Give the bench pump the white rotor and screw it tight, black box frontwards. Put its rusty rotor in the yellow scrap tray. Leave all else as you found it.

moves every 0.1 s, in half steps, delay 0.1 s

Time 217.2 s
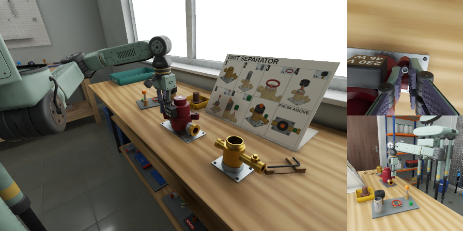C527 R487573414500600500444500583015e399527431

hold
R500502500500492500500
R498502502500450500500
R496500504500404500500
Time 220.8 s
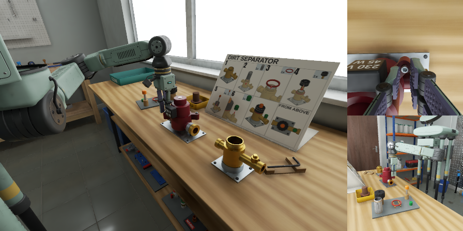C527 R487573415500600500436500577015e399527431

R494500504500378500500
R494500504500374500500
R494500502500374500500
R494500500500376500500
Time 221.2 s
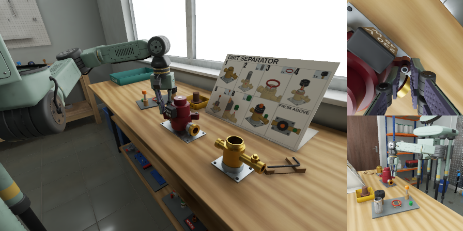C527 R485574415500600500400500500015e397521430

R494500498500374500500
R492500498500374500500
R494500496500374498500
R496498494500382498493
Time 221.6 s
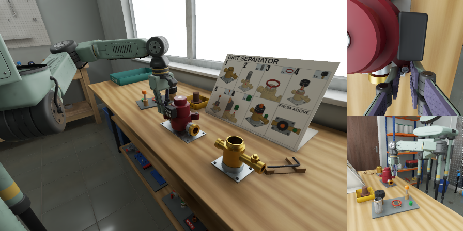C527 R484574415500600500437500422015e394513427

R498500496500426500500
R498500500500468500500
R500500500
hold
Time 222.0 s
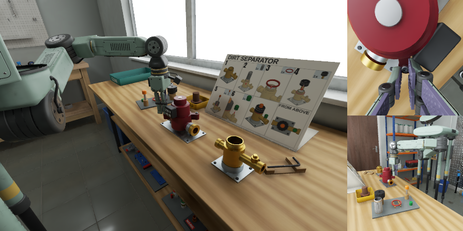C527 R484573414500600500467500406009e394510426

R500500500500502500497
R500500500500510500500
R502500502500550500500
R504500504500594500500
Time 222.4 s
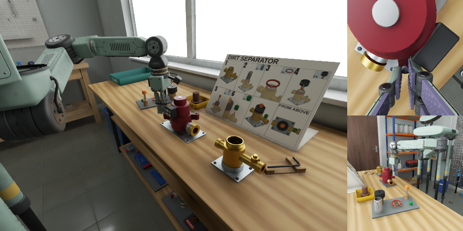C527 R484573414500600500454500411009e394511427

R506500504500620500500
R506500504500628500500
R506500502500626500500
R506500500500624500500
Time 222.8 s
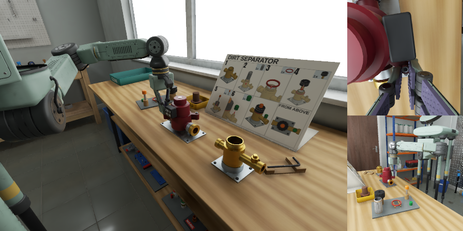C527 R485573415500600500403500476009e396519429

R506500498500628500500
R506500498500626500500
R504500496500626500500
R504500496500616500506
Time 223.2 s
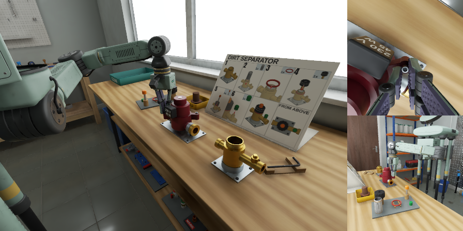C527 R487573415500600500421500561009e398526431

R502500496500578500500
hold
hold
R500500500500492500500
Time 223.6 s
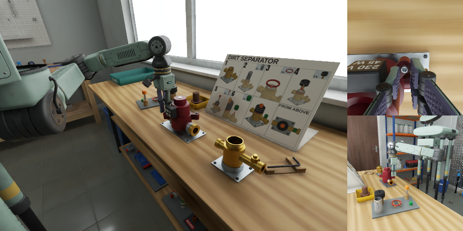C527 R487573414500600500446500584015e399528431

R498500502500450500500
R496500504500404500500
R494500504500378500500
R494500504500376500500
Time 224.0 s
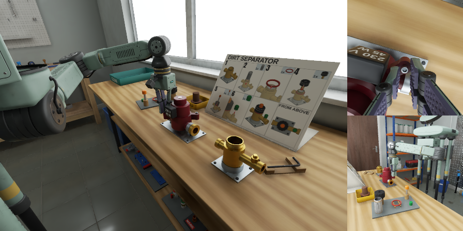C527 R486573415500600500410500543015e398524430

R494500502500374500500
R494500500500376500500
R494498498500374500500
R494500496498376500500
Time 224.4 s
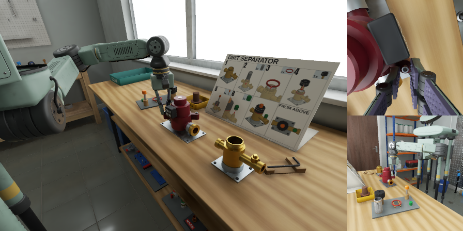C527 R485573415500600500410500457015e395517429

R494500496500376500500
R496500496500380500500
R498500498500424500500
hold
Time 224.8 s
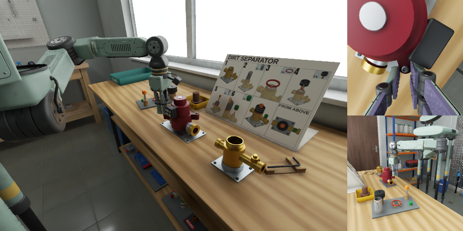C527 R484573414500600500465500407015e394510426

hold
R500500500500500500500
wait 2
R500500500500500500493
hold
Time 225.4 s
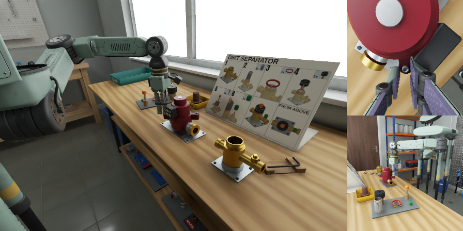C527 R484573414500600500467500406015e394510426

hold
hold
hold
hold
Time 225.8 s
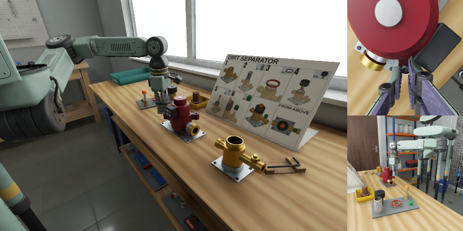C527 R484574414500600500467500406009e394510426

R500498500500508500497
R502498502500550500500
R504498504500596500500
R504498504500620498500
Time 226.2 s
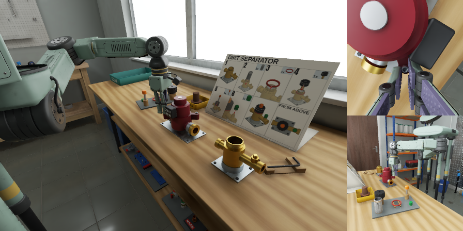C527 R484574415500600500438500422009e395514427

R506498504500626498500
R506498502500626500500
R506498500500624500500
R506498498500626500500
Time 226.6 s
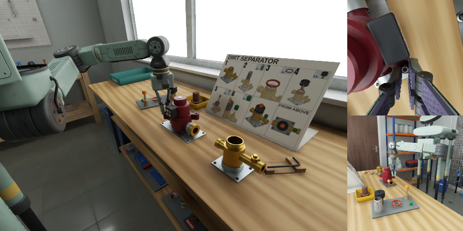C527 R485574415500600500400500500009e396522430

R506498498500626500500
R504498496500624500500
R504498496500620500506
R502498496500576500500
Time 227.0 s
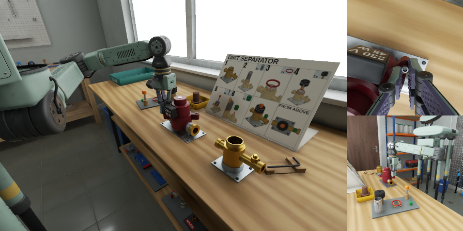C527 R487574415500600500435500576009e399528431

R500498498500532500500
hold
R500502500500492500500
R498502500500450500500
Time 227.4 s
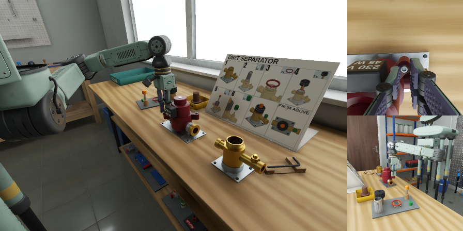C527 R487573415500600500445500584015e399528431

R496502502500404500500
R496500504500378500500
R494498504500376500500
R494500502500376500500
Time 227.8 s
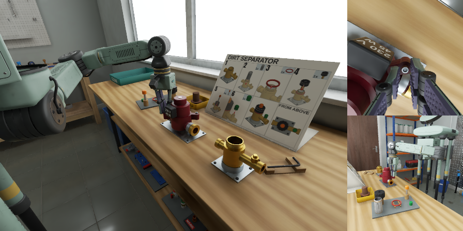C527 R486573415500600500402500522015e397523430

R494500500500376500500
R494500500500372500500
R492500498500372500500
R494500496500374500500
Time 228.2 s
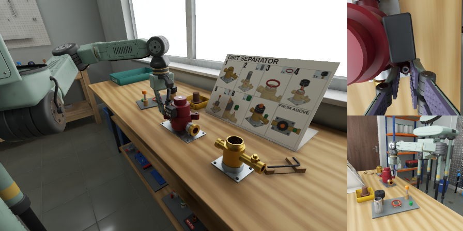C527 R484574415500600500421500439015e395516428

R496498496500382500493
R498500496500424500500
R498500498500470498500
R500500500
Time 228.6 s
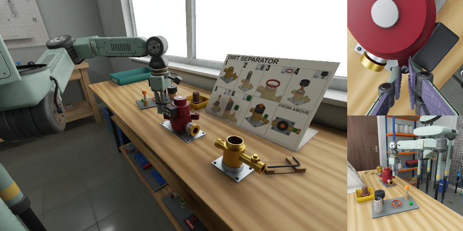C527 R484573414500600500467500406009e394511426

hold
R500500500500502500497
R500500500500510500500
R502500502500550500500
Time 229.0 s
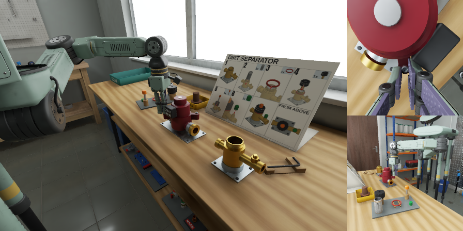C527 R484573414501600500465500406009e394511426

R504500504500594500500
R504500504500620500500
R506500504500626500500
R506500502500628500500
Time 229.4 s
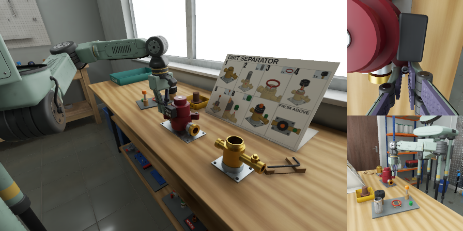C527 R485573415500600500410500456009e395518429

R506500500500626500500
R506500498500624500500
R506500498500624500500
R506500496500628500500
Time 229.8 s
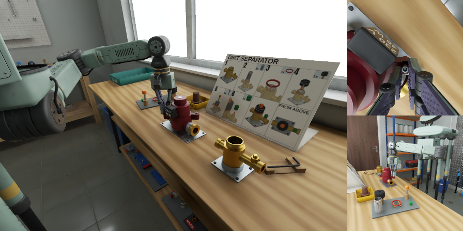C527 R486573415500600500409500542009e398525431

R504500496500618500506e508508502
R502500496500576500500
R500500498500532500500
hold
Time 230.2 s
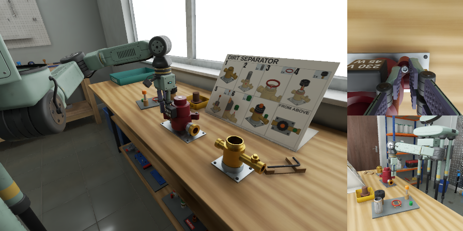C527 R487573415500600500446500584014e399526431

R500500500500492500500
R498500502500450500500
R496500504500404500500
R494500504500378500500
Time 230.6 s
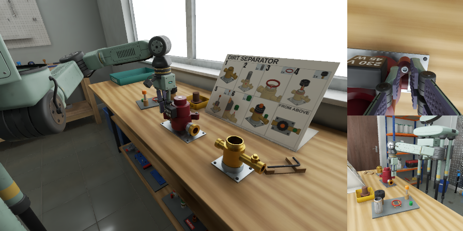C527 R486573415500600500422500563015e398524431

R494500504500372500500e487460489
R494500502500374500500
R494500500500372500500
R492500498500374500500
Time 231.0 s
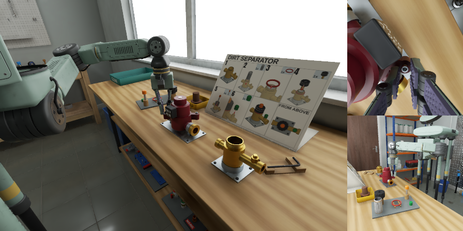C527 R485574415500600500403500478015e396516428

R494498496500376500500
R494500496500374500500
R496500496500382500493e494488496
R498500498500422500500e496510504
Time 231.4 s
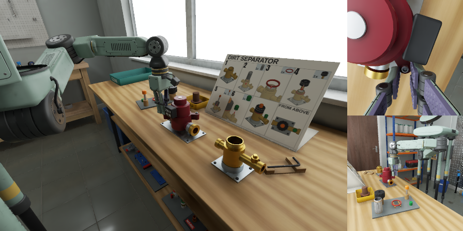C527 R484573414500600500454500411013e394510426

hold
R500500500500494500500
R500500500500508500500
R502500502500550500500
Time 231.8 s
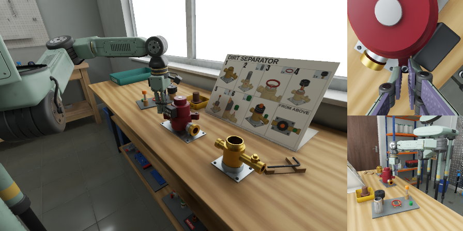C527 R484573414500600500465500406008e394511427

R504500504500596500500
R506500504500622500500
R506500504500624500500
R506500502500628500500
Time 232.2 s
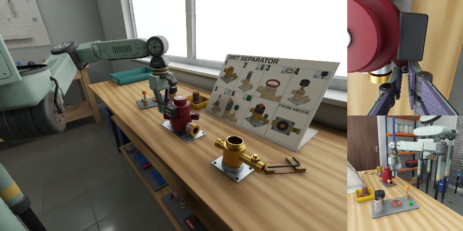C527 R485573415500600500410500457008e396518429

R506500500500626500500
R506500498500624500500
R506500496498624500500
R504500496498626500500
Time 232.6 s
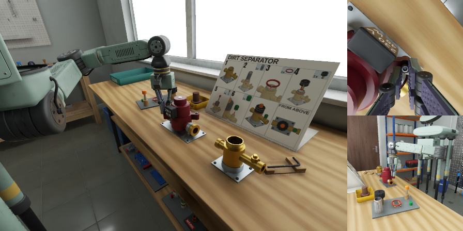C527 R486573415500600500409500542008e398525431

R504502494500620500506e504496500
R502502496500576500500
R500502498500532500500
hold
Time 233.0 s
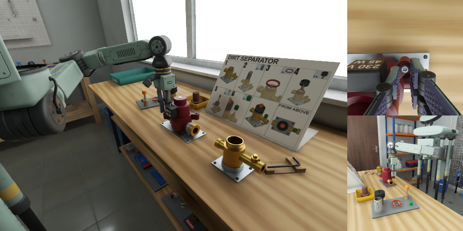C527 R487573414500600500446500584014e399525431

R500500500500492500500
R498500502500450500500
R496500504500404500500e488470493
R494500504500378500500
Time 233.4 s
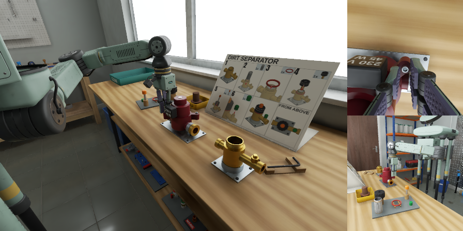C527 R486574415500600500422500563015e398522430

R494498504500374500500
R494500502500372500500
R492500500500372500500
R492500498500376500500
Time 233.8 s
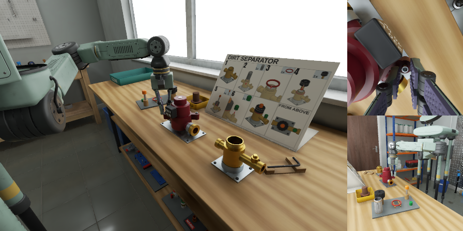C527 R485573415500600500402500478015e395515428

R494500496500374500500
R496500496500372500500e494478492
R496498496500382500500e494492496
R498500498500424500500
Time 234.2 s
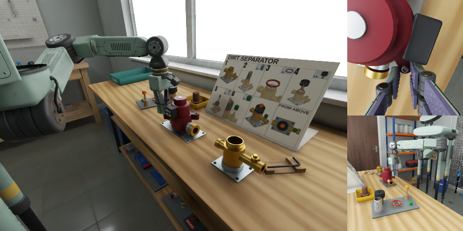C527 R484573414500600500454500411015e394510426

R500500500500468500500
R500500500
hold
R500500500500500500493
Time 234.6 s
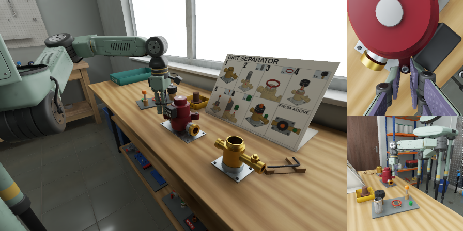C527 R484573414500600500467500406015e394509426

R500500500
hold
hold
R500500500500510500500
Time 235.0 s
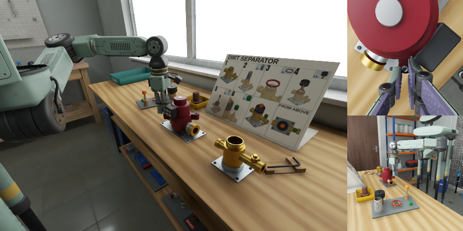C527 R484573414500600500467500406008e394509426

R502500502500550500500
R504500504500596500500
R504500504500620500500
R506500504500626500500
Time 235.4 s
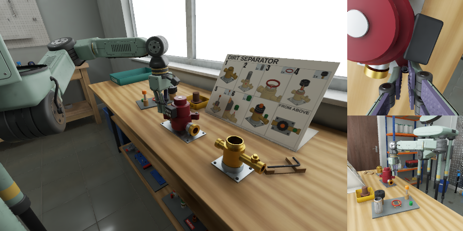C527 R484573415500600500422500437008e395515428

R506500502500628500500
R506500500500628500500
R506500498500628500500
R506500498500626500500
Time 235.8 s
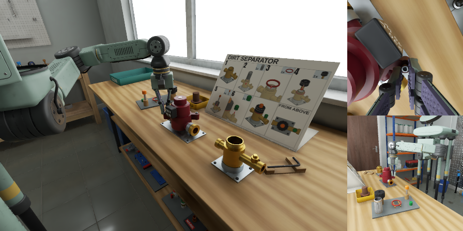C527 R486573415500600500402500521008e397522430

R504500496500626500500
R504502496500616500506
R502502496500574500500
R500502498498530500500
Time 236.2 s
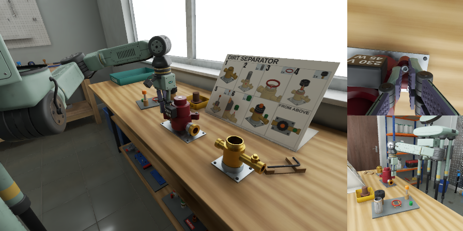C527 R487573414500600500444500583014e399528431

hold
R500500500500492500500
R498500502500450500500
R496500504500404500500
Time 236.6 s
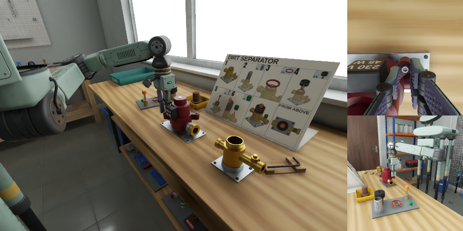C527 R487574414500600500436500577015e399527431

R494498506500378502500
R494498504500374500500
R494500502500372500500
R494500500500376500500
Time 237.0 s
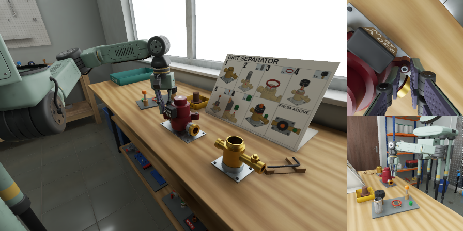C527 R485573415500600500400500500014e396521429

R494500498500374500500
R492500496500374500500
R494500496500372500500
R496500496500382500493
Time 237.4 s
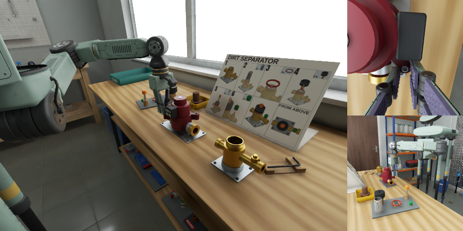C527 R484573414500600500437500423014e394513427

R498500498500422500500
hold
hold
R500500500500508500500
